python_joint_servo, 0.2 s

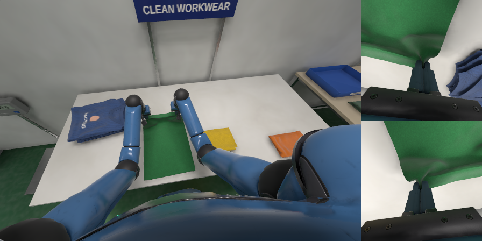R joints -11 26 88 0 -96 13, 637 -104 922, 31 6 -95, 1 100 7, 5. L joints -11 27 87 1 -96 10, 641 103 923, 31 -7 -95, 4 100 -7, 4. Torso joints 681. Base. Head -12 55. Camera 101 -15 1597, 56 -12 -82, -21 -98 0
right.servo_j([-0.197, 0.458, 1.541, 0.000, -1.680, 0.223])
right.gripper.move(0.005)
left.servo_j([-0.193, 0.469, 1.525, 0.014, -1.672, 0.167])
left.gripper.move(0.004)
torso.move(0.681)
base.move(0.000, 0.000, 0.000)
head.move(-0.211, 0.961)

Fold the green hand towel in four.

right.servo_j([-0.212, 0.374, 1.729, -0.005, -1.741, 0.236])
right.gripper.move(0.007)
left.servo_j([-0.202, 0.387, 1.711, 0.016, -1.733, 0.180])
left.gripper.move(0.000)
